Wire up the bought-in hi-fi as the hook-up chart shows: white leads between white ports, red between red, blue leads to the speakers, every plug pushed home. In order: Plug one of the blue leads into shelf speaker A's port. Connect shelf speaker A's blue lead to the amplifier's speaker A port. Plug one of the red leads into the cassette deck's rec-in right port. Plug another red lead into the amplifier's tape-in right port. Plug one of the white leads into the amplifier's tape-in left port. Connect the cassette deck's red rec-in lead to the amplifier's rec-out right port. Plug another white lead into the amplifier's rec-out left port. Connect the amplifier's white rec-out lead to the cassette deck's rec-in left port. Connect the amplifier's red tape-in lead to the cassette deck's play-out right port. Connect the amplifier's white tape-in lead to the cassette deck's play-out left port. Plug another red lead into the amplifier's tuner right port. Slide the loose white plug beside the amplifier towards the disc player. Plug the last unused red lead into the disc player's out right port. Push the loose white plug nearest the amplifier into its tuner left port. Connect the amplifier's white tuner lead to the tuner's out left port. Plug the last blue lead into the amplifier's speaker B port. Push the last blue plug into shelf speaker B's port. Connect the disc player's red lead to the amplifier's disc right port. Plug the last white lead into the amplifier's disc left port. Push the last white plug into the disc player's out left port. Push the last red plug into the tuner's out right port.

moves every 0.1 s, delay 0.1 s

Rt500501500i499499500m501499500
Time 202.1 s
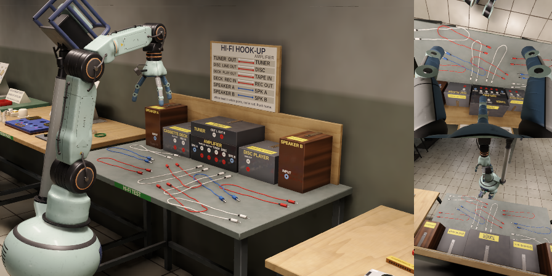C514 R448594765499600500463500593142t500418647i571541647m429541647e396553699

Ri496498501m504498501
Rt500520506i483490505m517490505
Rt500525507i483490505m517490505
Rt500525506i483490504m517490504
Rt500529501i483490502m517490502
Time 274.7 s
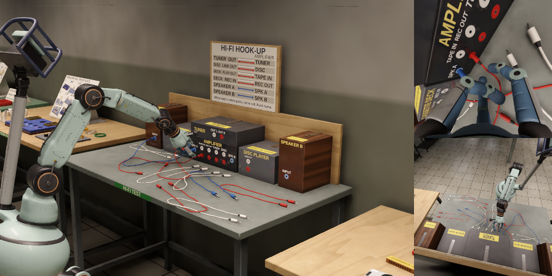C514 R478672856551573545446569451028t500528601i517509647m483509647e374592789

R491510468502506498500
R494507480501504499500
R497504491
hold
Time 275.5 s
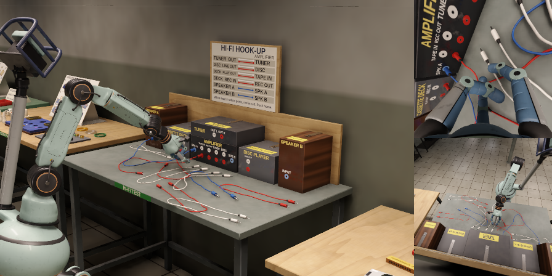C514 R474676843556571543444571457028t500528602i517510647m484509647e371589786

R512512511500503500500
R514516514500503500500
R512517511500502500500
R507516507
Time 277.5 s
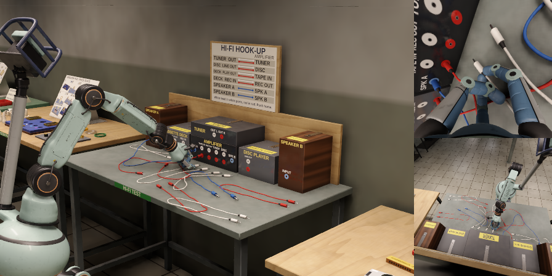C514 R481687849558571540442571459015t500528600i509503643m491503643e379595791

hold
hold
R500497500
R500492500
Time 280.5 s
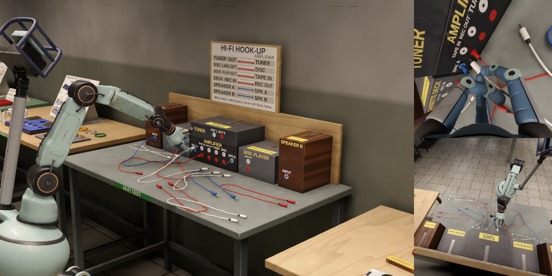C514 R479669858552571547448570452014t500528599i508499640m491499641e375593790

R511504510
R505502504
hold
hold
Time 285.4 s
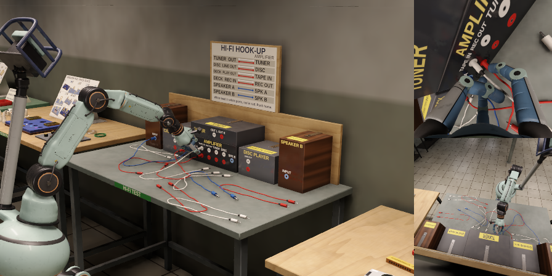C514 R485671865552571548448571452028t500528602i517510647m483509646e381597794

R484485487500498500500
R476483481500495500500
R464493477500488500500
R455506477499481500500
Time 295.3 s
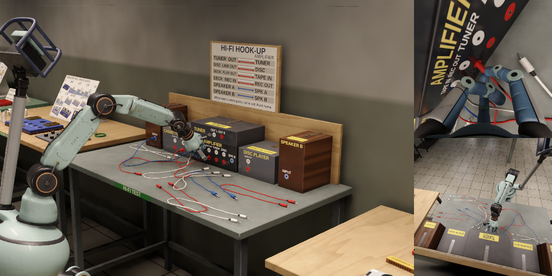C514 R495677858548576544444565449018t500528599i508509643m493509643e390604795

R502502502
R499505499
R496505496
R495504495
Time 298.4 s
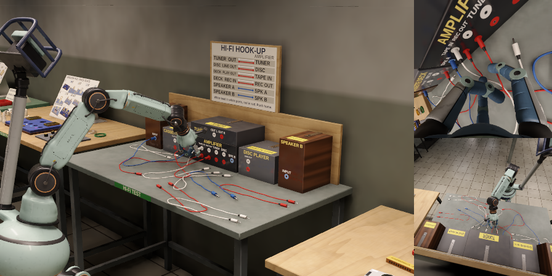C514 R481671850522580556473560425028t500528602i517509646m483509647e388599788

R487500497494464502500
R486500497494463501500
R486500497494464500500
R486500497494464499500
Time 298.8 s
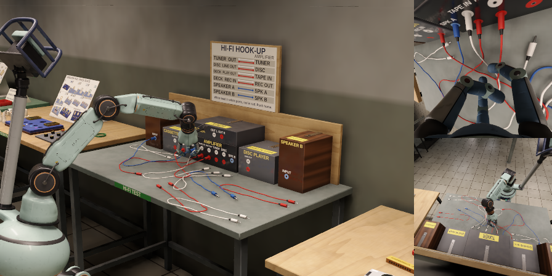C514 R474670849491585552516553416028t500528602i517509646m483509647e398608790

R485500498494464499500
R485501498494464498500
R485501498495464497500
R484500498495463497500
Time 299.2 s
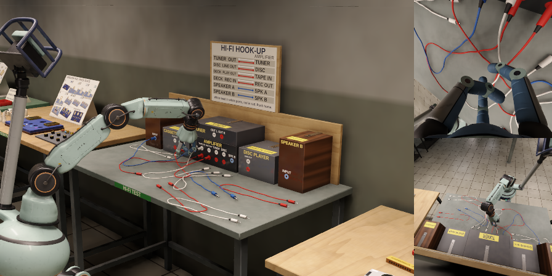C514 R467670847471590534560545433028t500528602i517509646m483509647e405618794

R484500499496464496500
R485500499497465496500
R484499499497464496500
R484500499498464496500
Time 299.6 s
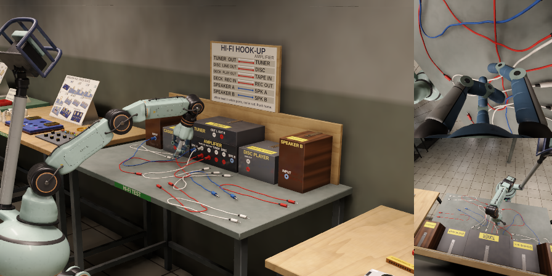C514 R460670846465593512589537473028t500528602i517509646m483509647e405623800

R484500500499464496500
R484499500499464495500
R485499501500464496500
R485499502501464497500
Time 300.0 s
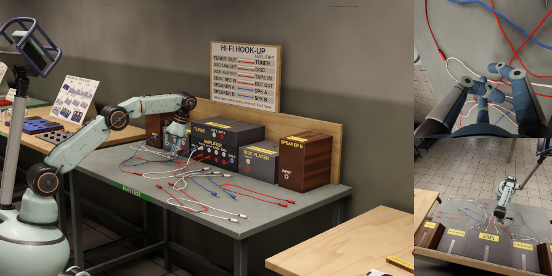C514 R454670845470595493592531524028t500528602i517509646m483509647e399618804

R486499503501464497500
R486499504501464497500
R487499505501465498500
R487499506501464498500
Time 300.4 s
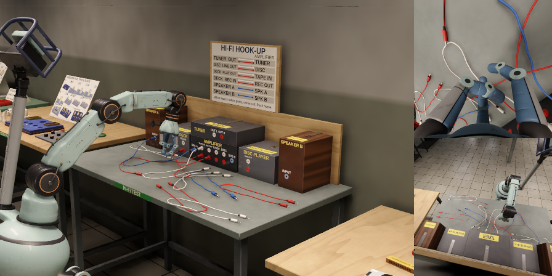C514 R448670847481596481567526569028t500528602i517509646m483509647e390611806

R487499508501464499500
R487500509501464500500
R489500510500464500500
R489499512500464500500
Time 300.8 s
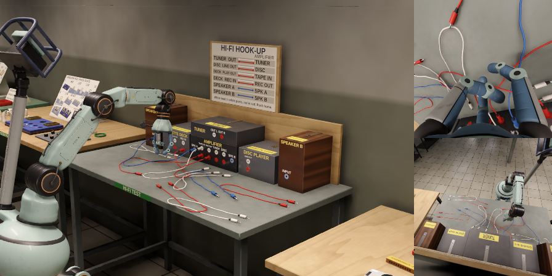C514 R443669850494597476521525595028t500528602i517509646m483509647e383605806

R489500515499465500500
R490501518498465499500
R490502523496464499500
R491502527494465498500
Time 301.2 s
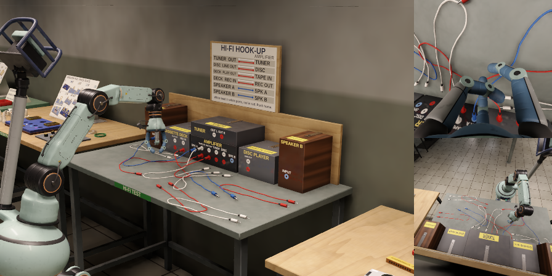C514 R439670858509596473470528591028t500528602i517509646m483509647e378603809

R494504535491466495500
R496506542489469492500
R500509552486473487500
R503510556485478484500
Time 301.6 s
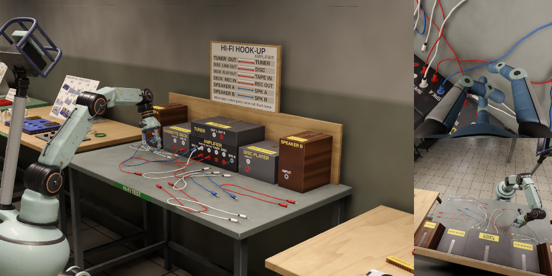C514 R438672876533588467437547562028t500528602i517509646m483509647e374611821

R505511553487485484500
R505509543490492485500
R505507529493496488500
R503505517495498492500
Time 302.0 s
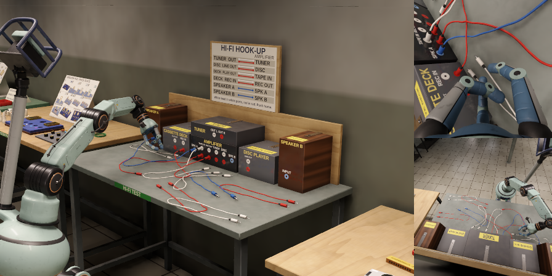C514 R441675895555573461440568542028t500528602i517509646m483509647e372634840

R502502507
hold
hold
hold
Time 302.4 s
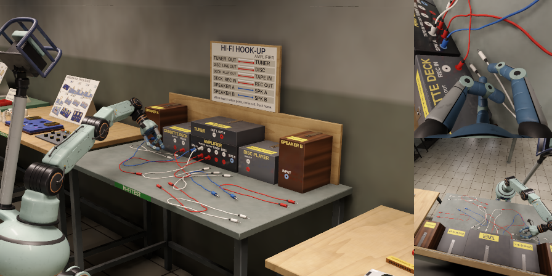C514 R441676897558571460442571540028t500528602i517509646m483509647e371640842

R504503497
R508506494
R514510490
R518515488
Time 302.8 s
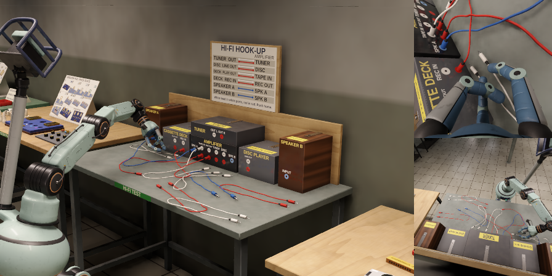C514 R445678894558571459442571540028t500528602i517509646m483509647e373637840

R515517490501500499500
R509516493
R504513497500500500500
R502510499
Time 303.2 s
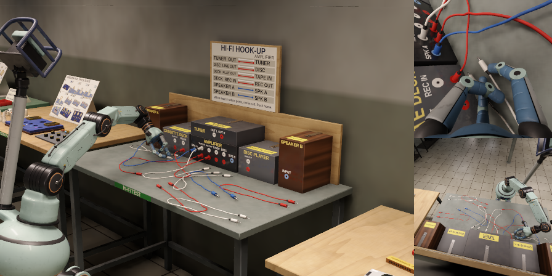C514 R449685891558570460442571540028t500528602i517509646m484509646e375634838

Rm500501500
Ri500505502m499504501
Ri501508503m499508502
Ri501511504m499511503
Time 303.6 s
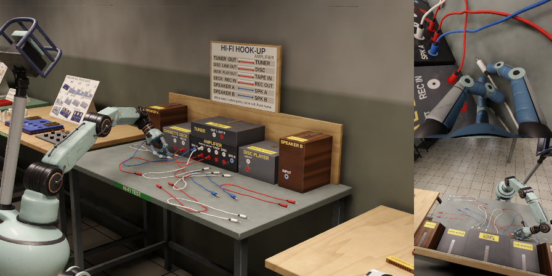C514 R449686891558570460442571541026t500528602i516507646m483507646e375634838

R501504500i490502500m510502500
Ri484494492m516494492
hold
Ri494498496m506498496
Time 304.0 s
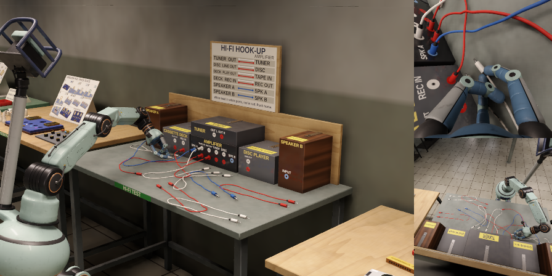C514 R449687891558571460442571540015t500528602i508503643m491504643e375635838

Ri493501497m505502498
Ri492500496
Rt500500498m505502499
Ri492498496m504502499
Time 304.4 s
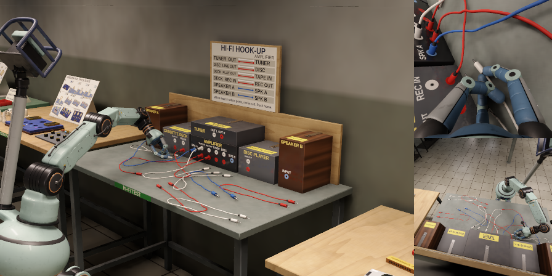C514 R449687891558570460442571541015t500528602i508503643m490504643e375635838

hold
hold
hold
hold
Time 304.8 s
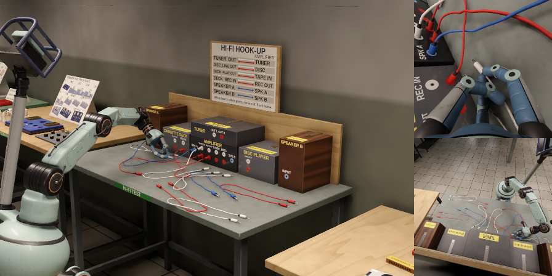C514 R449687891558571460442571541015t500528600i508503643m490504644e375634838

R500500500
R500496500
R500492500
R500489500
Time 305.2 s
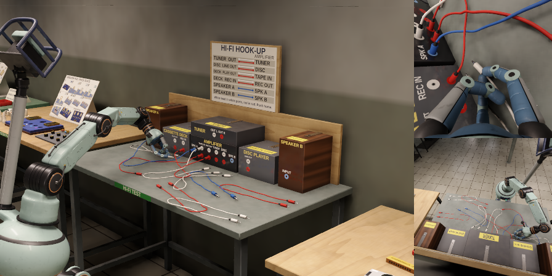C514 R449685891558571460442571541015t500528600i506502642m489506644e375634838

R500490500i492498495m508498496
R500494500t500499499i490497494m510497494
Ri489497493m512496493
Ri488497493
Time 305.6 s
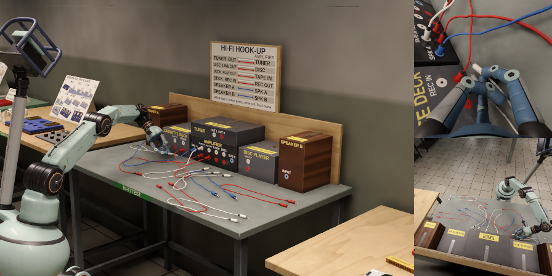C514 R449682891558571460442571540014t500527599i506501642m490505643e375634838

Rt500500501m511497495
Rt500501501i488498493
hold
Rt500501502i490497494m511495496
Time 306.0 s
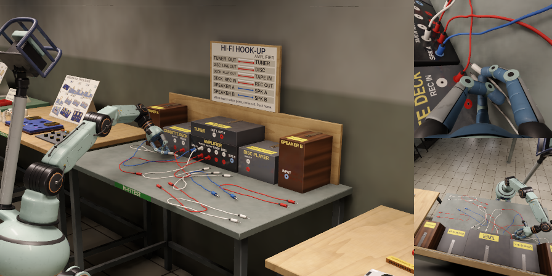C514 R449682891558570460442571540014t500528600i506501642m490504643e375634838

Ri486494489m514493490
hold
Rt500499498i485497490m513496491
Rm513499493
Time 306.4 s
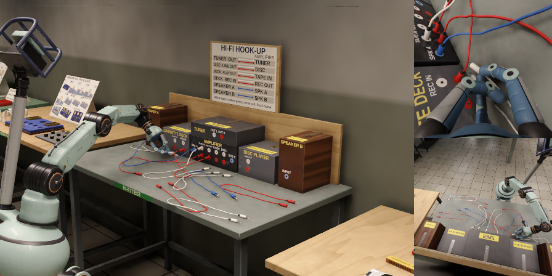C514 R449682891558571460442571540013t500528601i506497640m491500642e375634838

Ri485500492
hold
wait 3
R495499504
R489496507
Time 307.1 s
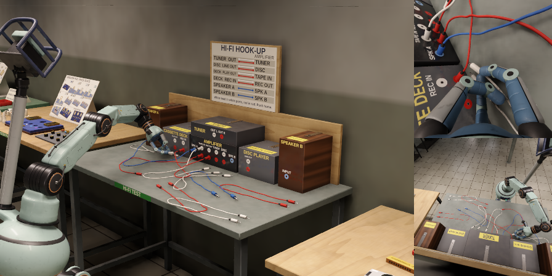C514 R449682891558571460442571541013t500527600i506498641m491501642e375634838

R483484505
R483472500500499500500
R496465487498491501500
R513466475495482502500
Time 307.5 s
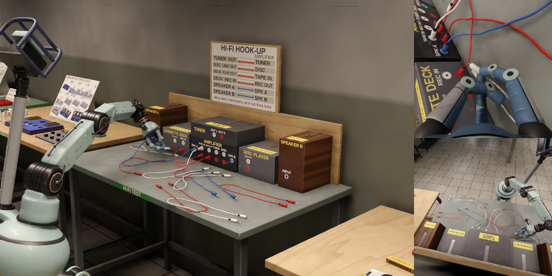C514 R443674892559570461441571539013t500527600i506498641m491501642e371625834

R527470465493475503500
R534476461491470503500
R537485459490467502500
R539492457490466500500
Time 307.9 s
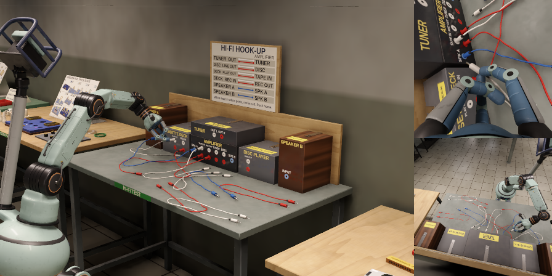C514 R455662877569569479430571504013t500527600i506498641m491501642e371602812

R539499455490465499500
R539504455490465498500
R539509456491466497500
R537514461492468496500
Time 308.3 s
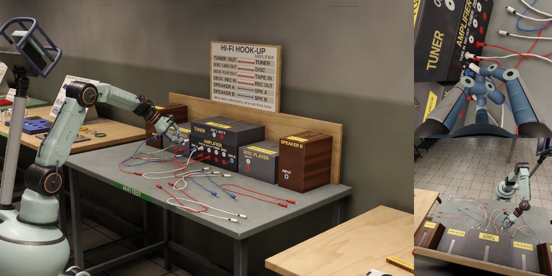C514 R472662858574567506441569459012t500527600i506498641m491501642e369591794

R537516474494476496500
R536515488497484497500
R528511500499492498500
R518506504
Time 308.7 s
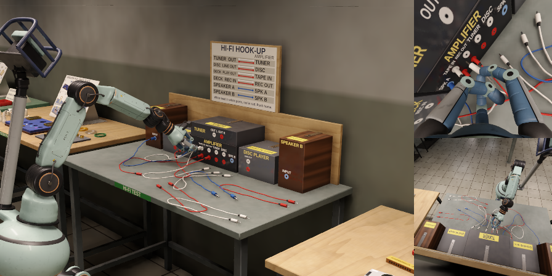C514 R487668849572564525461568438013t500527600i506498641m491501642e375593792

R508503504
R503501501500500500500
hold
hold
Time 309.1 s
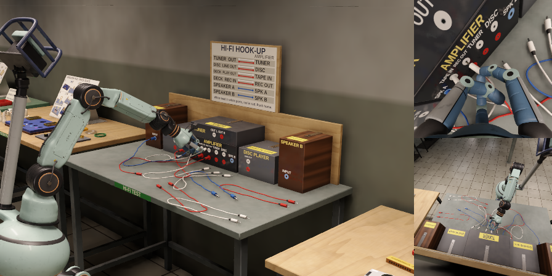C514 R491669851572564526462568437013t500527600i506498641m491501642e377595793

R500501501496500500500
R501502502492499501500
R502503504489498501500
R503504505488498501500
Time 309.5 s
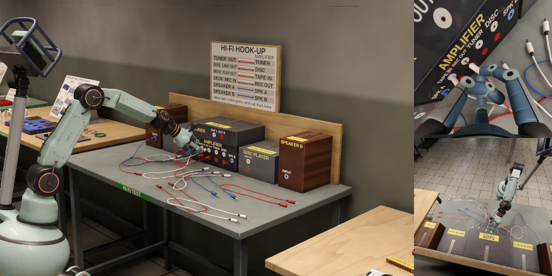C514 R491670851572567521462563432013t500527600i506498641m491501642e379596795

R504503506492499500500
R505501507497500500500
R503499508
R500497509
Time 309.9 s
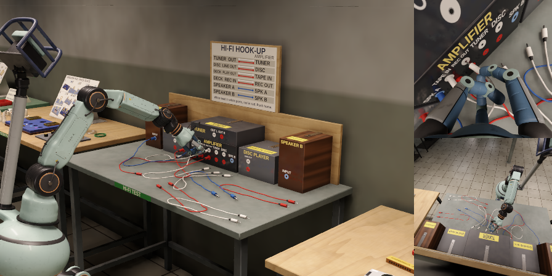C514 R493671854571569516463555426013t500527600i506498641m491501642e381599798

R501496510
R504497510
R506498510
R507498510
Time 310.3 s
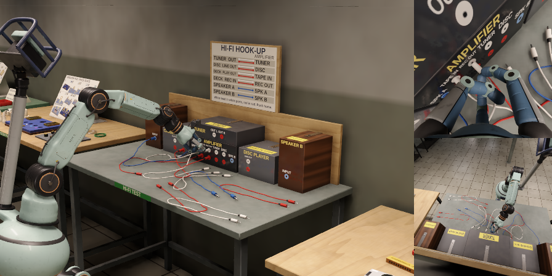C514 R493670857571569515462555425013t500527600i506503642m490504643e382600799

R508498511t500500499i486492490m514494492
R508498510m514492491
R505498508i486491490m514493491
Rt500500501
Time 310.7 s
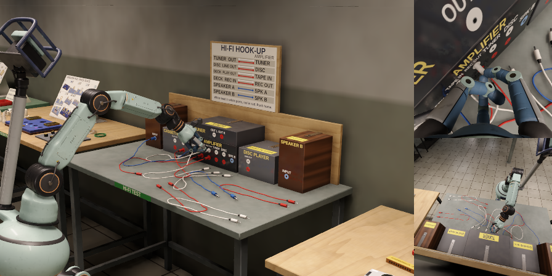C514 R495669859570569515462554425018t500527599i505508643m489508644e383602800

R502502502
R499504498
R497505495
R495504494
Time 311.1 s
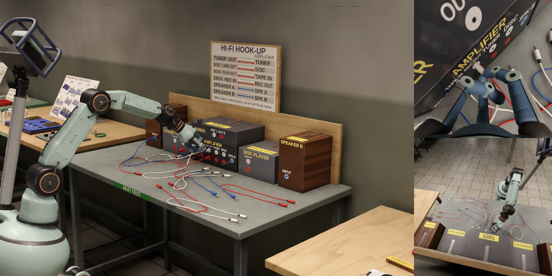C514 R494670858571569515462555425014t500527600i506504642m490504643e382601799

R496502496t500501502i486496491m513498493
Rt500500499m511502495
hold
hold
Ri508504501m493504500
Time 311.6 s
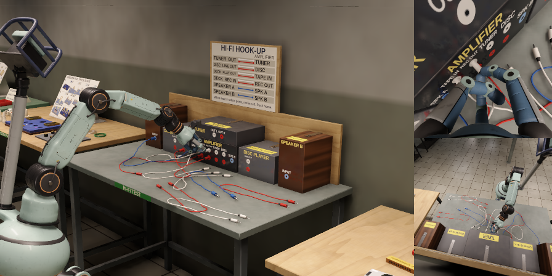C514 R493670857571569516463556426012t500527599i506500641m491500641e382600799

Ri507504499m493504499
Rt500501501m493504499
Rt500501502i510507503m490507502
Rt500501502i507506505m495506504
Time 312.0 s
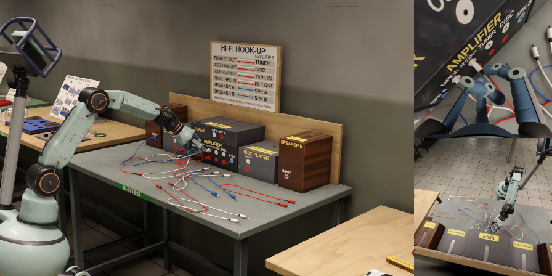C514 R493670857571569516463556426023t500528600i513504641m484505641e382600799

Rt500500502i503505504m500503503
Ri500502503m503501502
Rt500499499i499501502m503501503
Rt500499498m501501503
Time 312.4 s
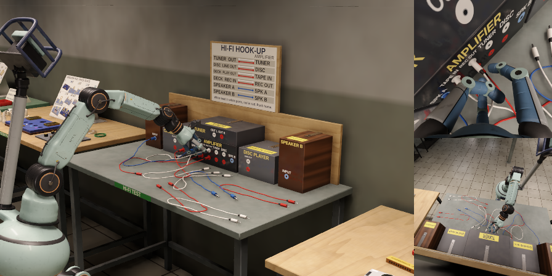C514 R493670857571569516463556426028t500528602i517509646m483509645e382600799

Rt500500498
hold
hold
R497496497t500500501
R492491494
